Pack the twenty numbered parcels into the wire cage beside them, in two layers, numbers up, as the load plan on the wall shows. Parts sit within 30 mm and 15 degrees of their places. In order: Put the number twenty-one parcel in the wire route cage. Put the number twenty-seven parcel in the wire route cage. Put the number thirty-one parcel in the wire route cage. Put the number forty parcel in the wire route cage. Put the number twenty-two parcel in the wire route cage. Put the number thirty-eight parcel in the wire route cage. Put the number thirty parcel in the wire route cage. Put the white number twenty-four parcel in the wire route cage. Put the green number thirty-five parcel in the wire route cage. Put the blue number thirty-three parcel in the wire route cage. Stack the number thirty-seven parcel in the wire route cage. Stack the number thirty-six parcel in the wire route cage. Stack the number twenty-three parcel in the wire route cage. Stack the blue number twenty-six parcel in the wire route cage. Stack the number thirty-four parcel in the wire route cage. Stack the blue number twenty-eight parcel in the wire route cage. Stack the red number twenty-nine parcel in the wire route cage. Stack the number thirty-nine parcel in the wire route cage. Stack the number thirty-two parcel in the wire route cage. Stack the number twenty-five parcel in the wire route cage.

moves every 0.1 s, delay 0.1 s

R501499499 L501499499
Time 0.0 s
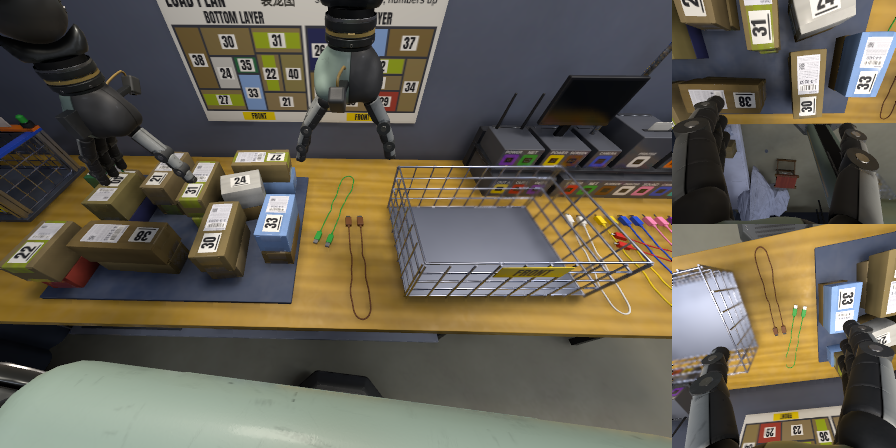C552 R505560337500600500401500512126t500425645i523574647m500574647r477574647e560483281 L416572335500600500599500488126t500576645i523426647m500426647r477426647e390486263 E506551

R509498498500501500500
R521497497500503500500
R534496496500506500500
R544495495500508500500
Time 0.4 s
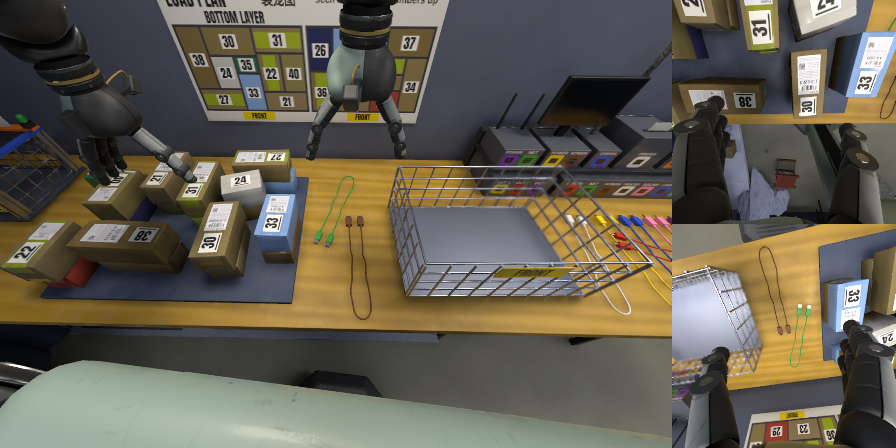C552 R513559336500600500401500516126t500425645i523574647m500574647r477574647e567483279 L416572335500600499599500488126t500576645i523426647m500426647r477426647e391486263 E506551

R549495494500508500500e533493484
R550495493500508500500e530491479
R549494491500508500500e530495480
R549495489500509500500e531499482
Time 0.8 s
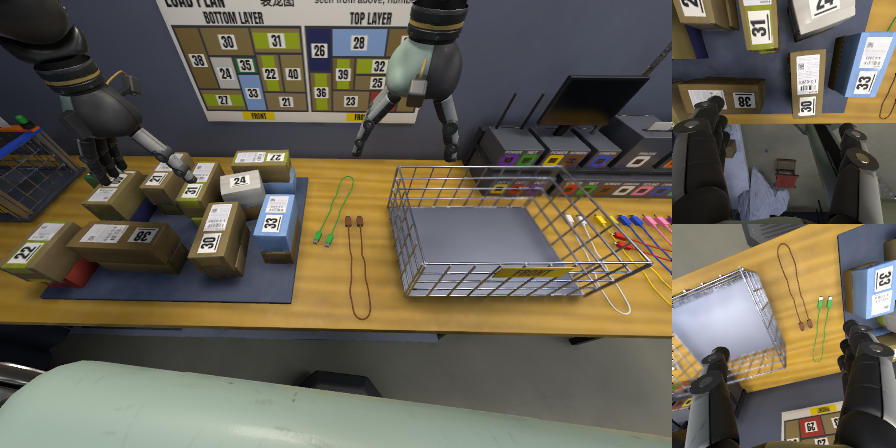C552 R534557334499600500404499529126t500425645i523574647m500574647r477574647e581480271 L416572335500600499599500488126t500576645i523426647m500426647r477426647e390486263 E506551

R548496489500509500500e530500483
R548496488500508500500
R548497486500508499500
R548498484500508499500
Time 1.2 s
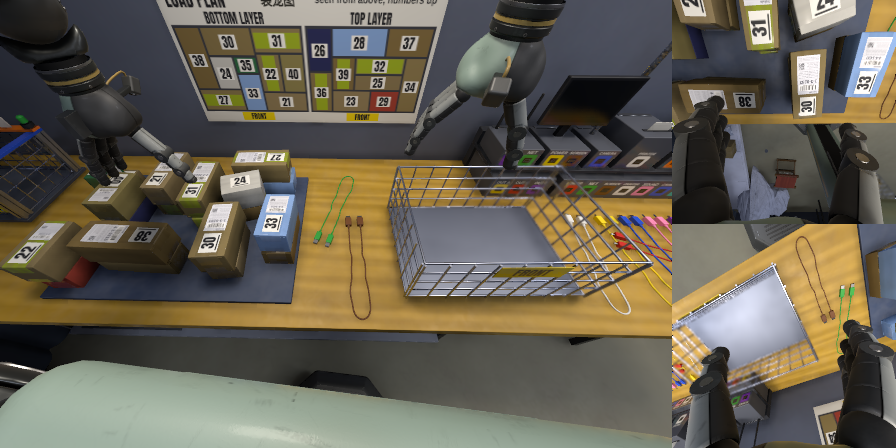C552 R555555329499600500409499541126t500425645i523574647m500574647r477574647e595481262 L415572335500600499599500488126t500576645i523426647m500426647r477426647e390486263 E506551

R547498483500508500500e524503478
R547497483500508500500
R544497483500508499500
R540499483499507499500
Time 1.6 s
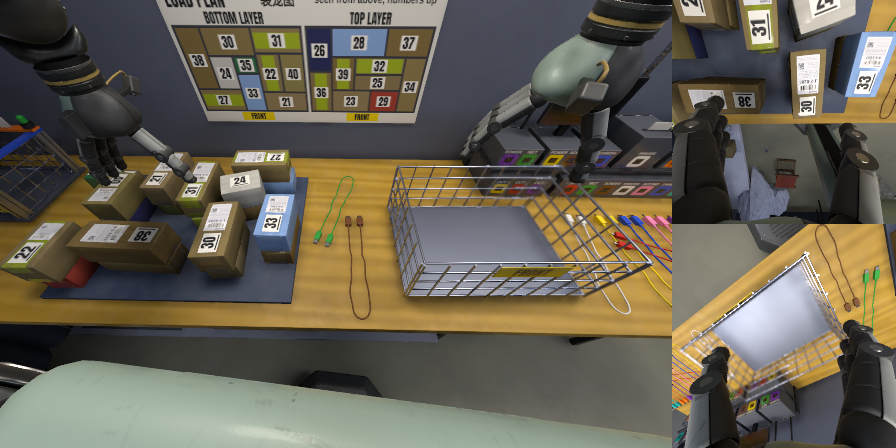C552 R575555322499600501414499552126t500425645i523574647m500574647r477574647e607483252 L415572335500600499599500488126t500576645i523426647m500426647r477426647e390486264 E506551

R533500485499506499500
R526499488500505500500
R515499492500503500500
R506499496
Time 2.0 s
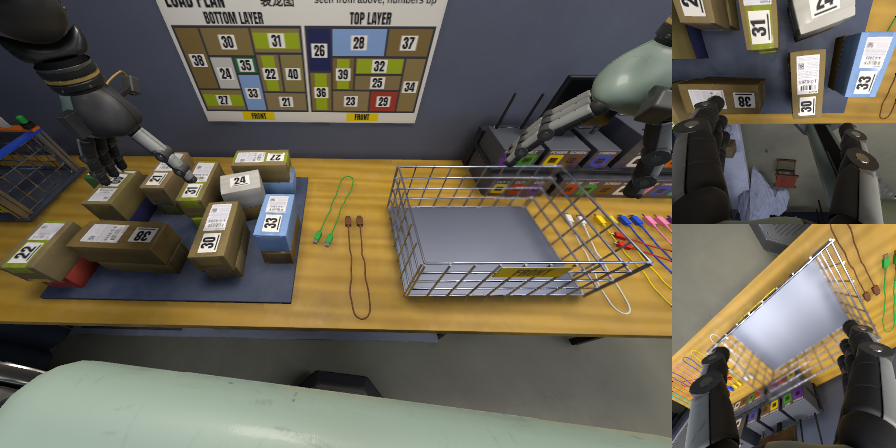C552 R587555317499600500418499558126t500425645i523574647m500574647r477574647e613486246 L415572335500600499599500488126t500576645i523426647m500426647r477426647e390486264 E506551

hold
hold
hold
hold
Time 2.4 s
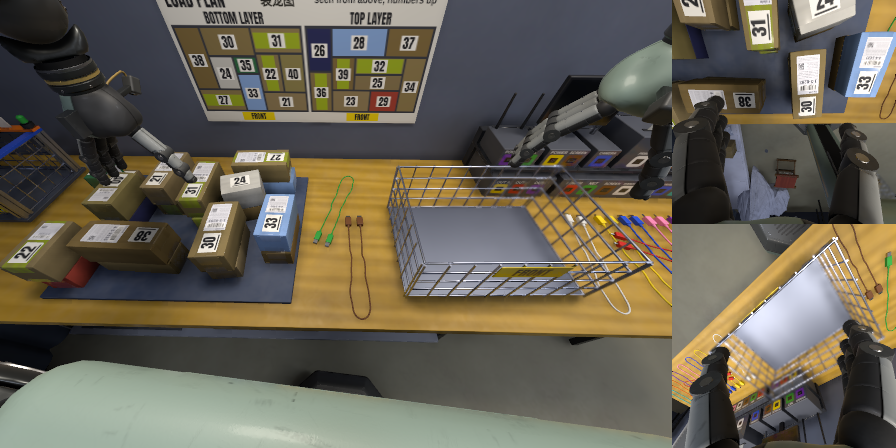C552 R587555317499600500418499558126t500425645i523574647m500574647r477574647e613485246 L415572335500600499599500488126t500576645i523426647m500426647r477426647e390486264 E506551

R500499498
R500499497
hold
hold
hold
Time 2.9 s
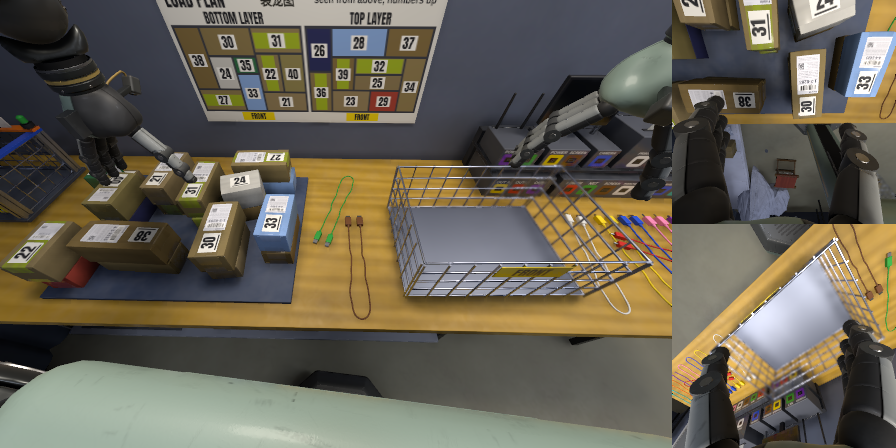C552 R587554316499600500418499558126t500425645i523574647m500574647r477574647e613485246 L415572335500600499599500488126t500576645i523426647m500426647r477426647e390486264 E506551

E510499
E535496
E563492
E580490
E576491
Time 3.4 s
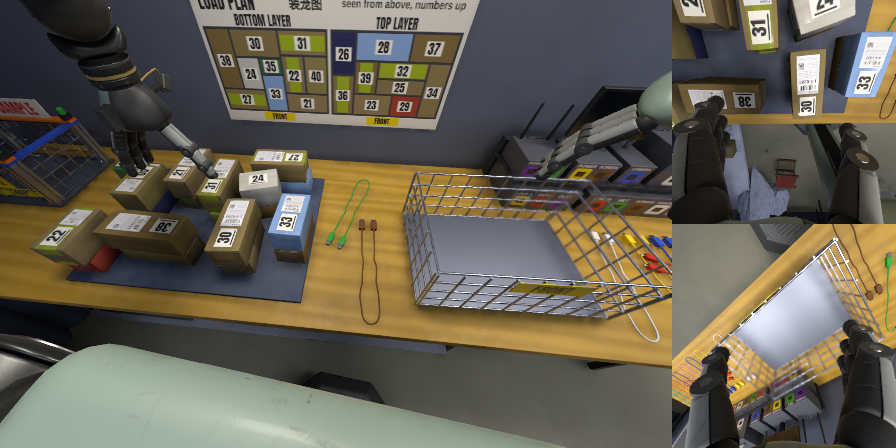C550 R600555301499600500429499570126t500425645i523574647m500574647r477574647e614486227 L434572347500600499596500472126t500576645i523426647m500426647r477426647e397486281 E516550

E551494
hold
hold
hold
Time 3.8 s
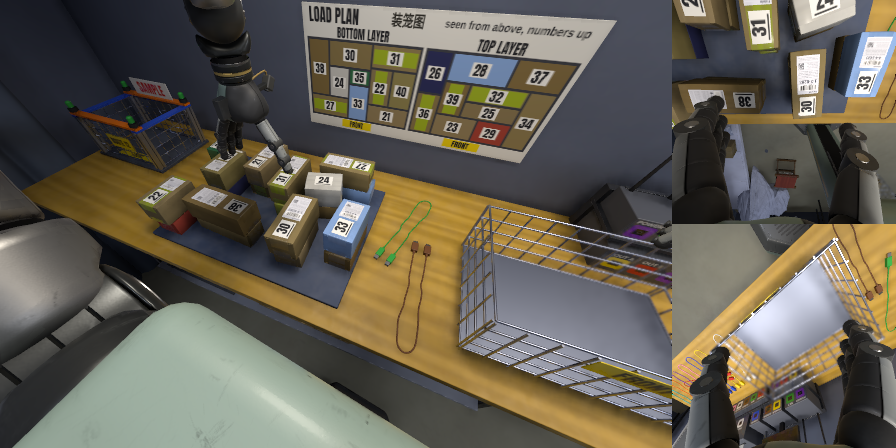C549 R613555277499600500446499584126t500425645i523574647m500574647r477574647e611486202 L461573358500600499588500452126t500576645i523426647m500426647r477426647e411487302 E528549

hold
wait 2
R500499499
R500494499e497492501 L500494499e501495501
R500487499e497485501 L500486499e501487501
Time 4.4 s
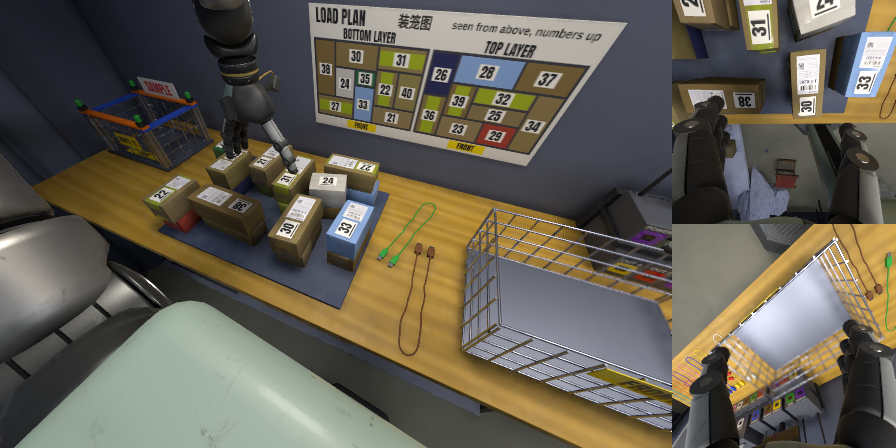C549 R614555276499600500446499584126t500425645i523574647m500574647r477574647e610486201 L462573359500600499587500451126t500576645i523426647m500426647r477426647e411487302 E529549

R499482498e500482501 L499482498e501482501
R499484498e501484501 L499484498e501484501
R500490498e500490502 L500490499e501490502
hold
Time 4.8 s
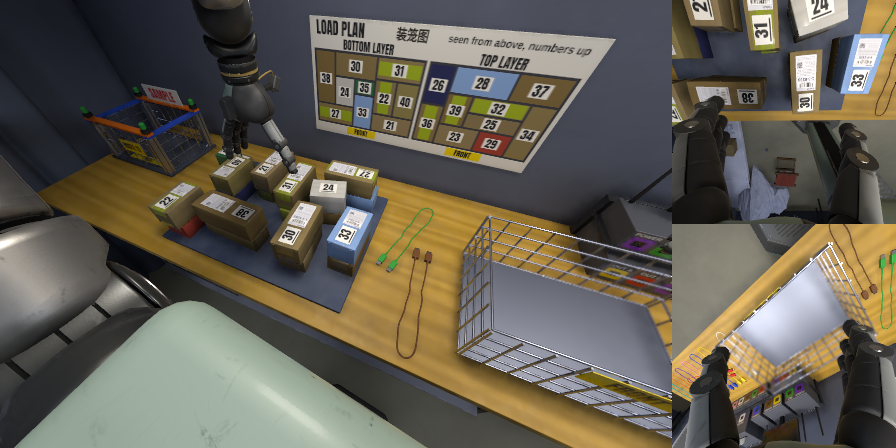C549 R614555276499600501447499585126t500425645i523574647m500574647r477574647e610486201 L462573359500600500587500451126t500576645i523426647m500426647r477426647e411487303 E529549

hold
hold
hold
L499499498
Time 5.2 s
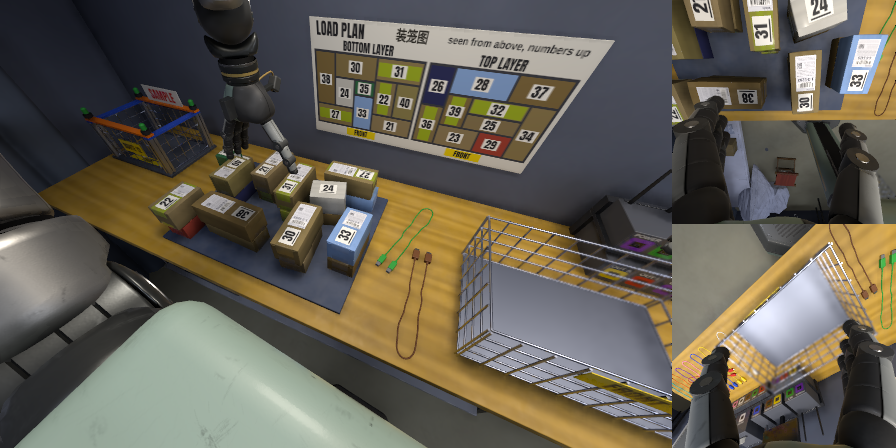C549 R614555276499600500447499585126t500425645i523574647m500574647r477574647e610486201 L462573359500600499587500451126t500576645i523426647m500426647r477426647e411487302 E529549

B499503496
B495510485
B490521471
R496498499 B486531458
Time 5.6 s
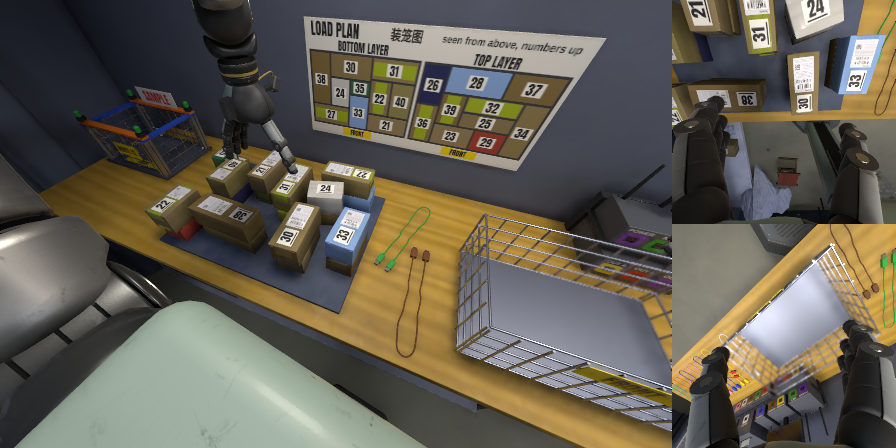C549 R613556276499600500447499584126t500425645i523574647m500574647r477574647e608486200 L462573358499600499587500451126t500576645i523426647m500426647r477426647e409487302 E529549

B483539446
B480545438
B478551431
B478552428
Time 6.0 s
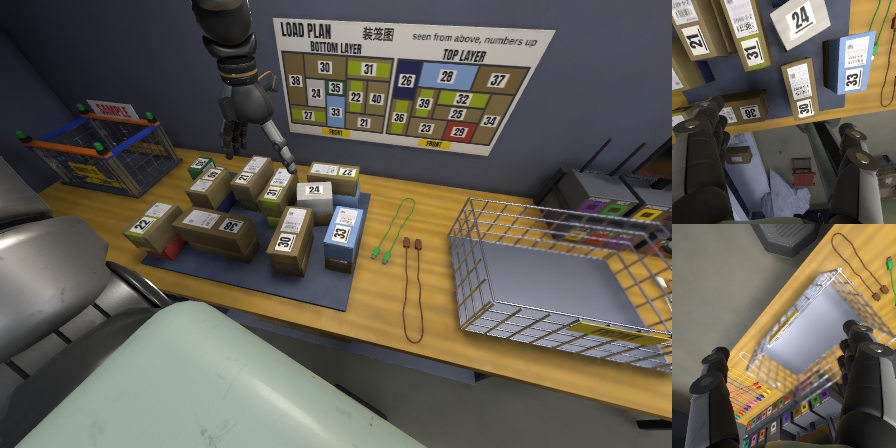C549 R614555276499600501446499584126t500425645i523574647m500574647r477574647e610486201 L462573359500600500587500451126t500576645i523426647m500426647r477426647e411487303 E529549

B479552428
B480548434
B482543441
B484536449
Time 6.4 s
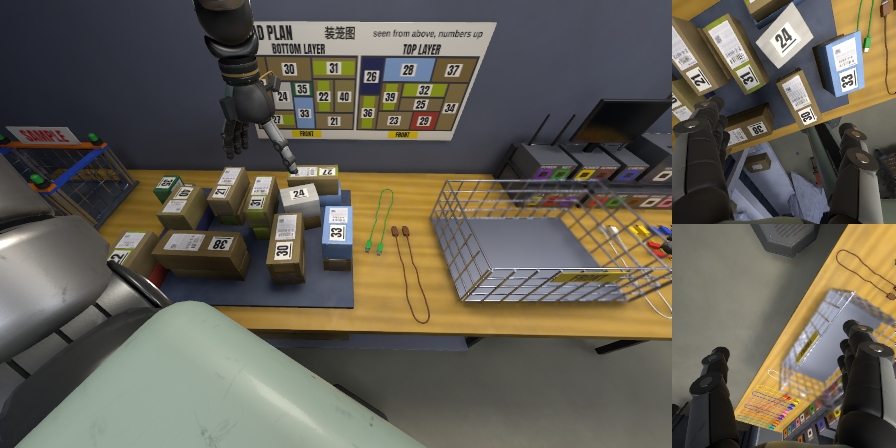C549 R614555276499600501447499585126t500425645i523574647m500574647r477574647e611486201 L462573359500600499587500451126t500576645i523426647m500426647r477426647e412487303 E529549

B488527461
B492517475
B497507489
hold
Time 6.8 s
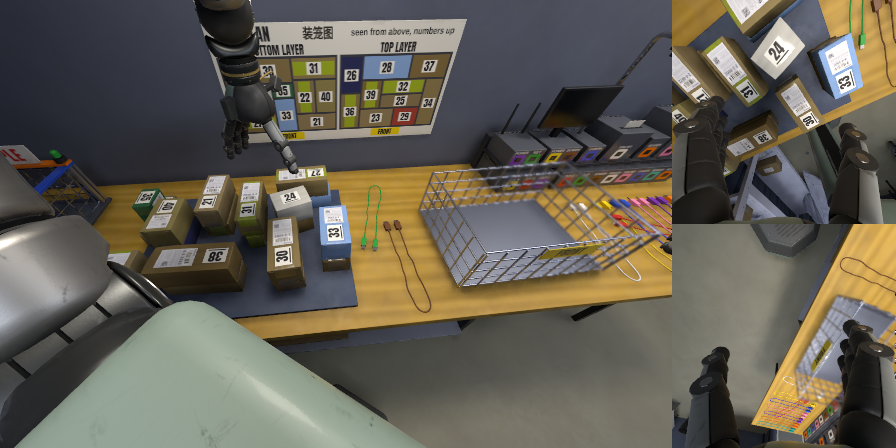C549 R614555276499600501447499585126t500425645i523574647m500574647r477574647e611486201 L463573359500600499587500451126t500576645i523426647m500426647r477426647e413487303 E529549

hold
hold
hold
hold
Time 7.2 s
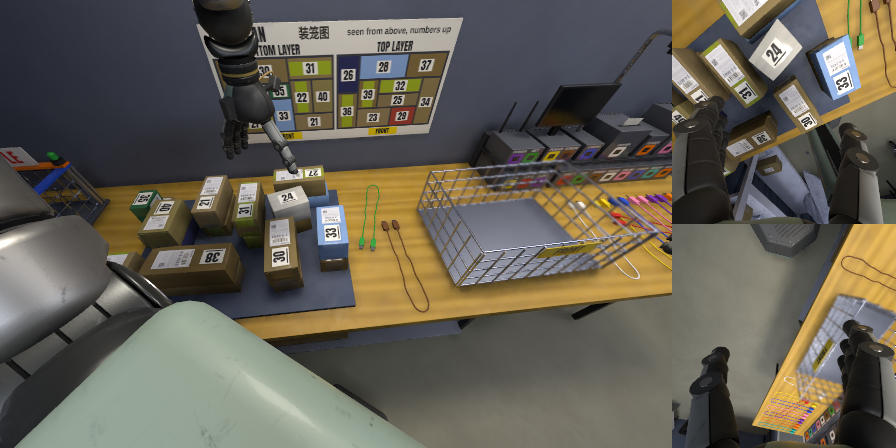C549 R614556276499600500447499584126t500425645i523574647m500574647r477574647e609486201 L462573359500600499587500451126t500576645i523426647m500426647r477426647e411487302 E529549

hold
hold
hold
hold
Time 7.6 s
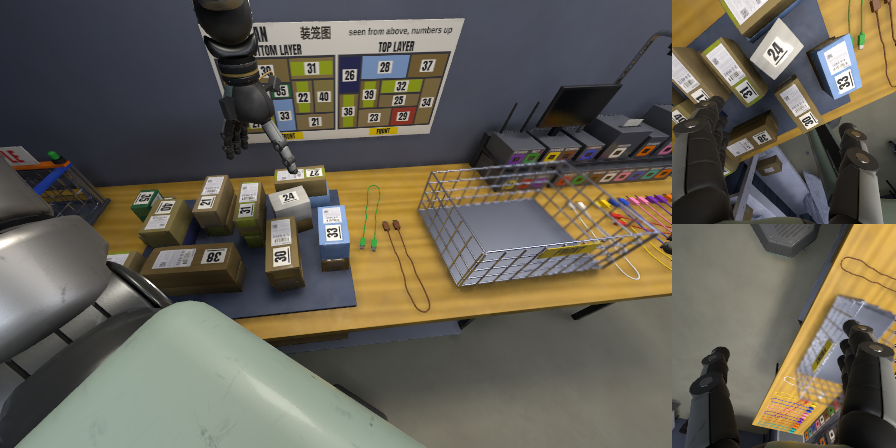C549 R614555276499600500447499584126t500425645i523574647m500574647r477574647e610486201 L462573359500600499587500451126t500576645i523426647m500426647r477426647e411487302 E529549

L494493501500497500500t500498500i500502500m500502500r500502500
L487488504500494500500t500495500i500505500m500505500r500505500
L482491507500487500500t500492500i500508500m500508500r500508500
L479497509500479500500t500490500i500510500m500510500r500510500
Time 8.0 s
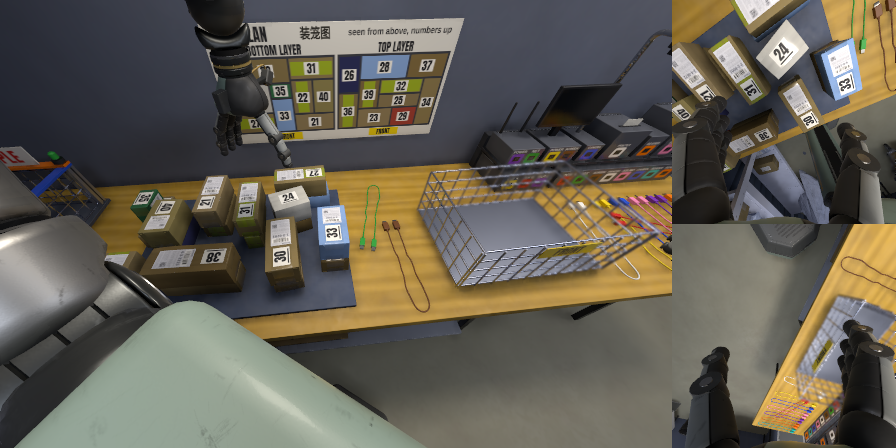C549 R614555276499600500447499585126t500425645i523574647m500574647r477574647e610486201 L457570361500600499592500461122t500571645i523431647m500431647r477431647e411487301 E529549

L478500510500474500500t500490500i500510500m500510500r500510500
L477500511500470500500t500491500i500511500m500511500r500511500
L478499510501469500500t500493500i500511500m500511500r500511500
L478499509501469500500t500494500i500511500m500511500r500511500e498502501
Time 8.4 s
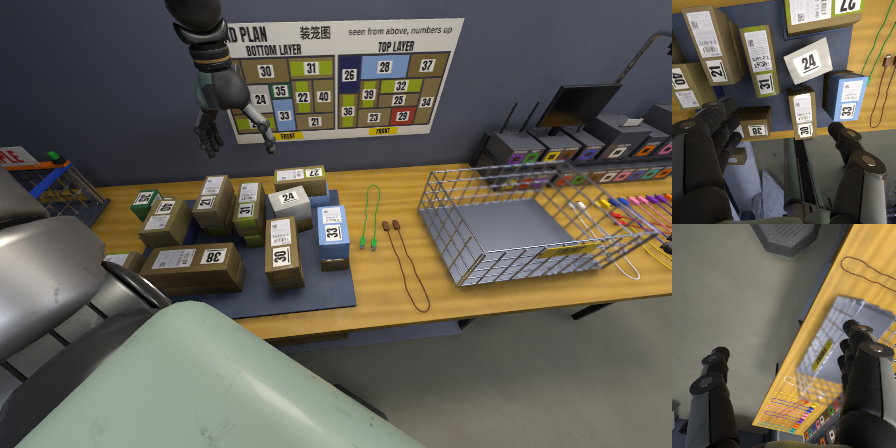C549 R614555276499600500447499584126t500425645i523574647m500574647r477574647e610486201 L448570366501600500600499504099t500561646i523444647m500444647r477444647e407489302 E529549

L478499509500469500500t500494500i500510500m500510500r500510500e502499500
L479499509500470500500t500493500i500504500m500504500r500504500
L480499510500469501500t500492499i500503500m500503500r500503500e502500503
L479499510500469501500t500498500i500501500m500501500r500501500e504498502
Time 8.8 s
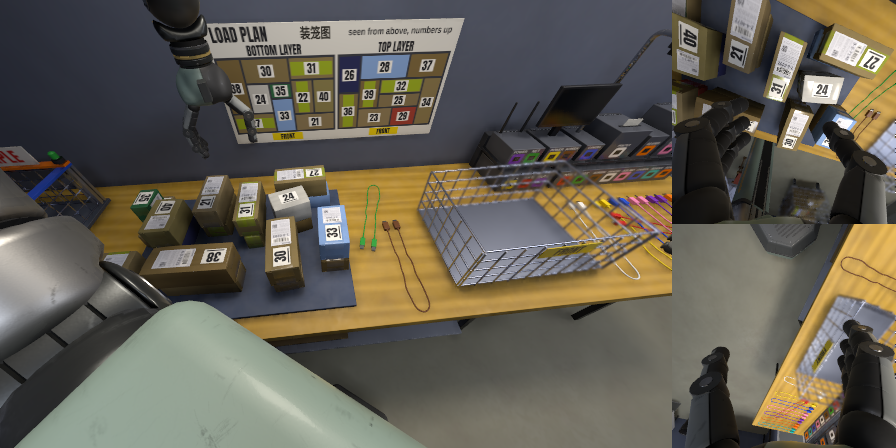C549 R614555276499600500447499585126t500425645i523574647m500574647r477574647e610486201 L438570371501600500587500550084t500554646i523452647m500452647r477452647e407490302 E529549

L479499509500470500500t500494500i500506500m500506500r500506500e501501503
L479499509500469500500t500501500i500501500m500501500r500501500e499504504
L478501509500468500500t500497500e502501503
L479503509500468500500t500494500i500502500m500502500r500502500e502501504
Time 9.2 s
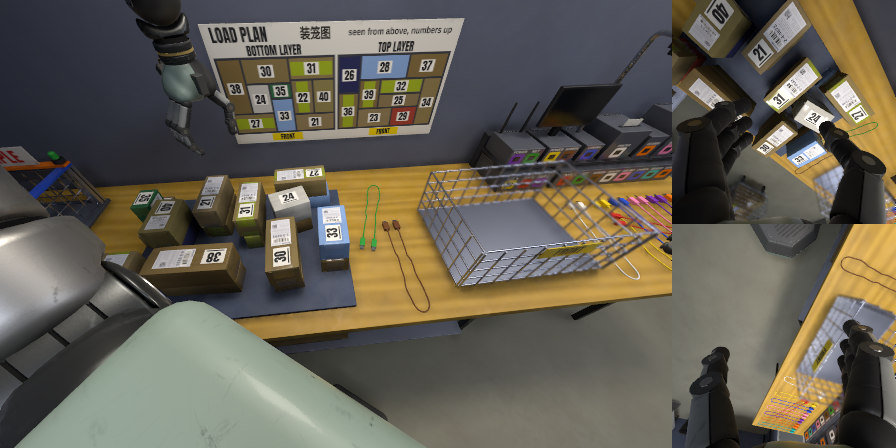C549 R614555276499600500447499584126t500425645i523574647m500574647r477574647e610486201 L429570375501600499554500584079t500552646i523454647m500454647r477454647e407490303 E529549

L481505509500469501500t500483499i500508500m500508500r500508500e498506507
L481507508500470501500t500498500i500499500m500499500r500499500e498507507
L481509508501469500500e499505506
L483511508501469500500t500506500
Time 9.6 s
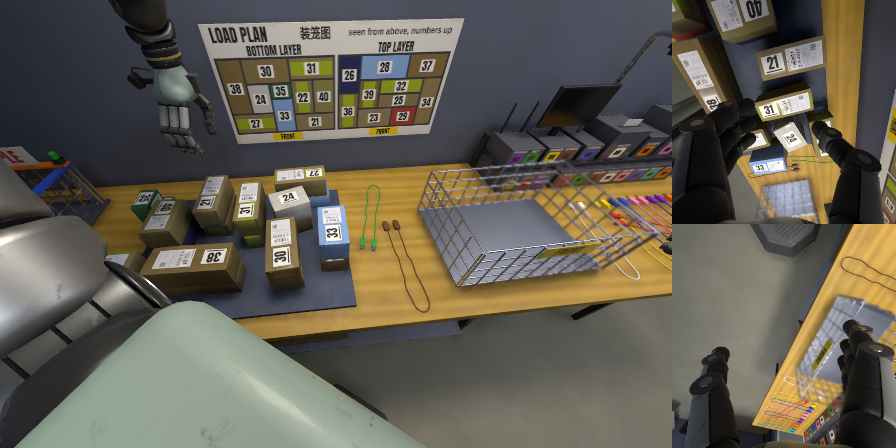C549 R614555276499600500447499584126t500425645i523574647m500574647r477574647e610486201 L421574380501600500510500600071t500545645i523456647m500456647r477456647e406492305 E529549

L484513507500469500500
L485515506500469500500e498508508
L486516506500469500500e498508507
L488517504500469500500e495512508
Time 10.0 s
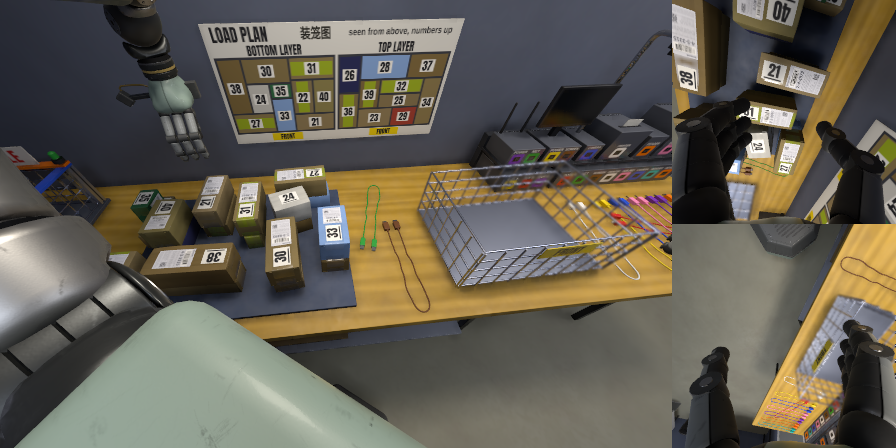C549 R614555276499600500447499584126t500425645i523574647m500574647r477574647e610486201 L414580383501600500463500593076t500548645i523454647m500454647r477454647e404497308 E529549

L489519504500468500500e496510508
L490518504500469501500e496510507
L491520503500469501500e492515508
L493521502500469500500e490518508
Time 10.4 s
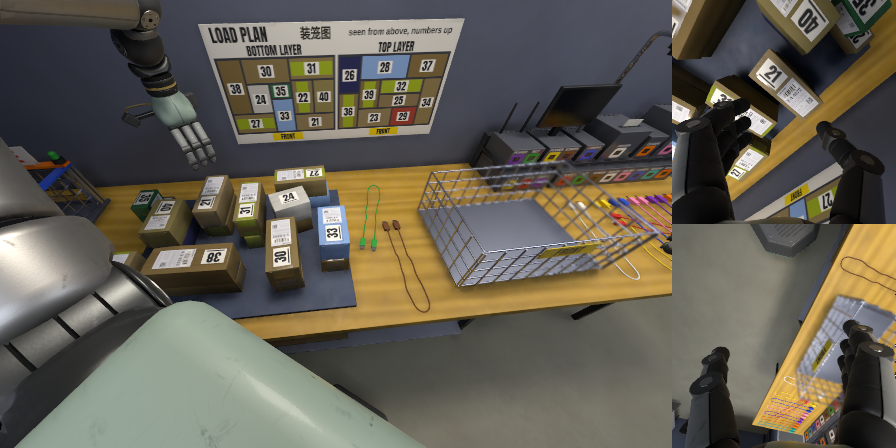C549 R614555276499600500447499585126t500425645i523574647m500574647r477574647e610486201 L409590386500600500424500565076t500548645i523454647m500454647r477454647e401502311 E529549

L494520502501469500500e494513506
L495521501500469500500e497510505
L497521500500469500500e495513506
L498520500500470500500
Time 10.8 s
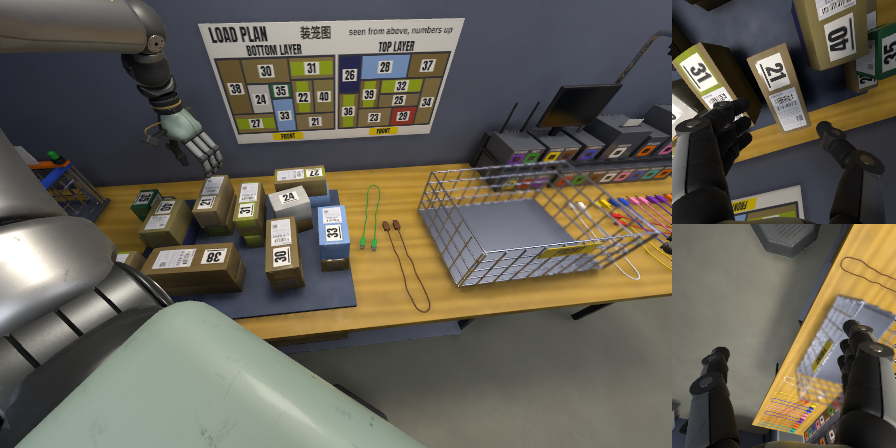C549 R614555276499600500447499584126t500425645i523574647m500574647r477574647e610486201 L407599387500600500403500523076t500548645i523454647m500454647r477454647e398508314 E529549

L498518500500473500500
L499515499501478500500
L500508498501488500500
hold
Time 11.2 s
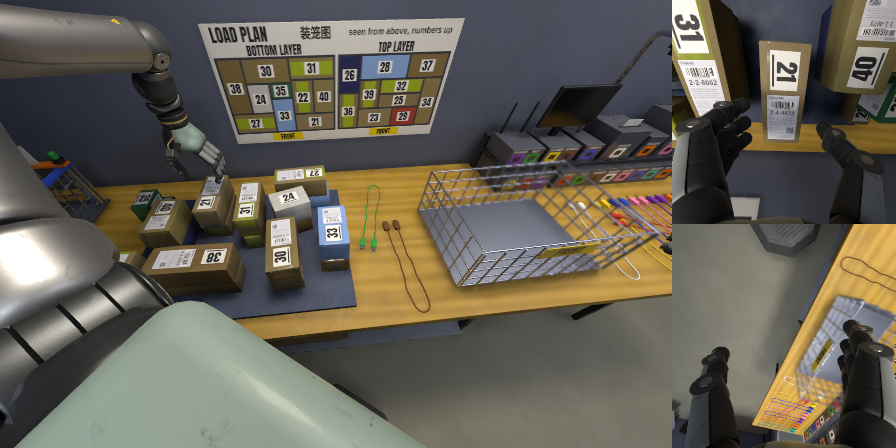C549 R614555276499600500447499585126t500425645i523574647m500574647r477574647e610486200 L406606387500600500400500492076t500548645i523454647m500454647r477454647e395514315 E529549

hold
L501498499500500500500
hold
hold
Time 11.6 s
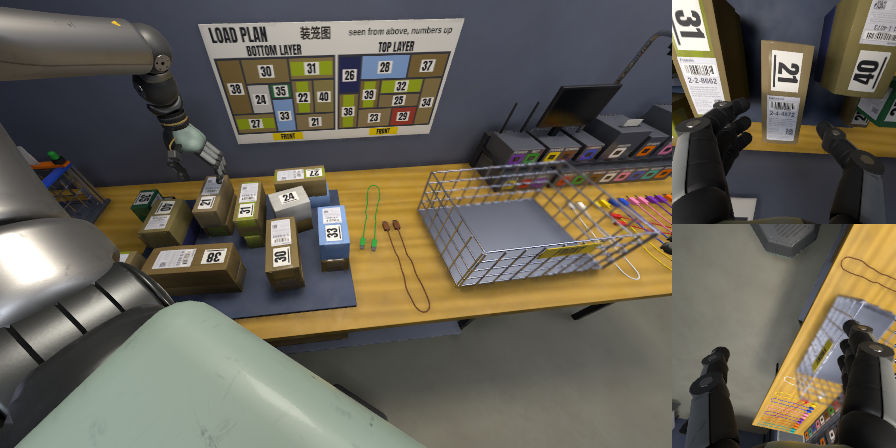C549 R614555276499600500447499585126t500425645i523574647m500574647r477574647e610486201 L406606387500600500400500491076t500548645i523454647m500454647r477454647e395514315 E529549

hold
hold
L500498497
L501497497
hold
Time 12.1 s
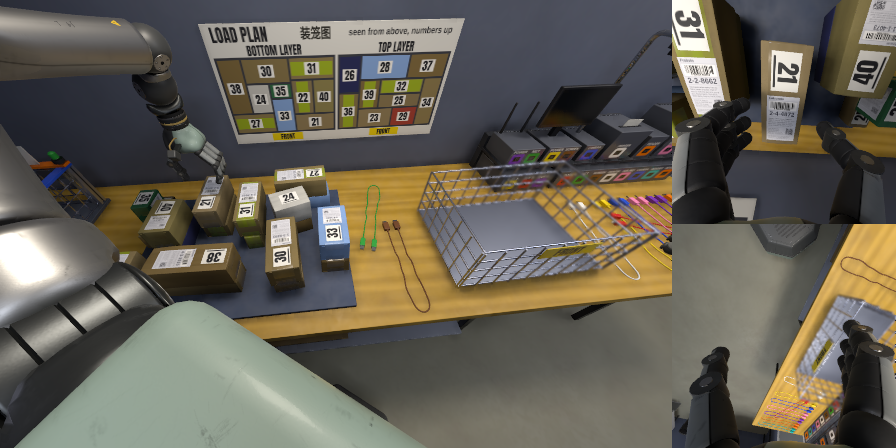C549 R614555276499600500447499584126t500425645i523574647m500574647r477574647e610486201 L406606387500600500400500491076t500548645i523454647m500454647r477454647e395514315 E529549

hold
L500499498
hold
L501504497
L503515495500501500500
L503525494
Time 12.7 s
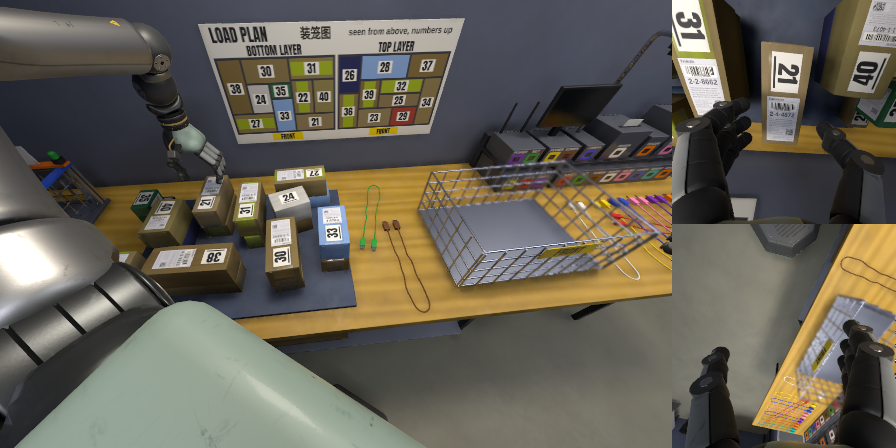C549 R614555276499600500447499585126t500425645i523574647m500574647r477574647e610486201 L407608386500600500400500491076t500548645i523454647m500454647r477454647e394515315 E529549

L501531496
L500529498
L501522498
L501513498
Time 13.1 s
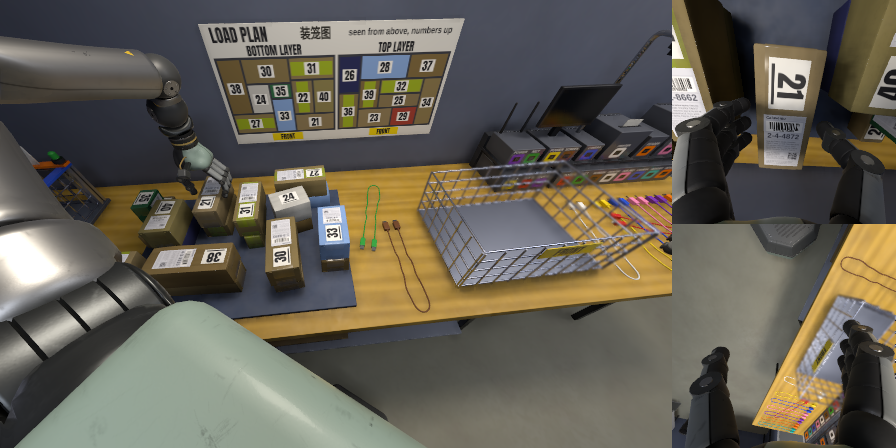C549 R614555276499600500447499584126t500425645i523574647m500574647r477574647e610486201 L407621385500600500400500492076t500548645i523454647m500454647r477454647e393521317 E529549

L500505498
hold
hold
hold
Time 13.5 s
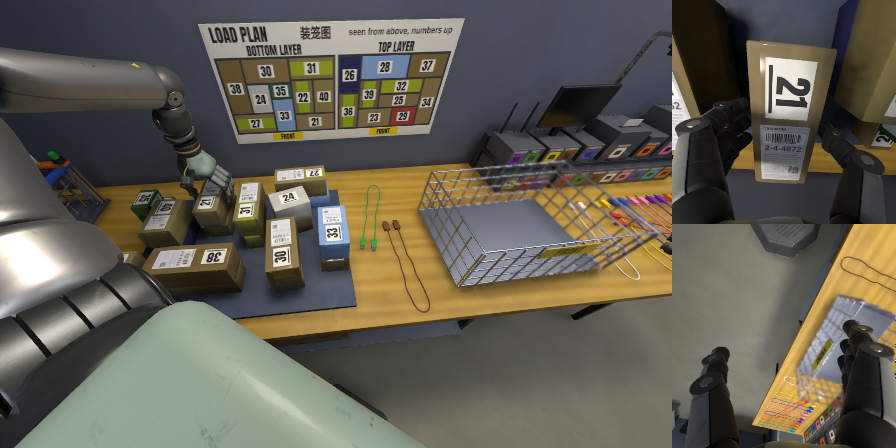C549 R614555276499600500447499585126t500425645i523574647m500574647r477574647e610486201 L407623385500600500400500492076t500548645i523454647m500454647r477454647e392522317 E529549

Lt500497500i500503500m500503500r500503500
Lt500493500i500506500m500506500r500506500
Lt500490500i500509500m500509500r500509500
Lt500499500i500500499m500500499r500500499
Lt500495500i500502500m500502500r500502500
Lt500490499i500504500m500504500r500504500
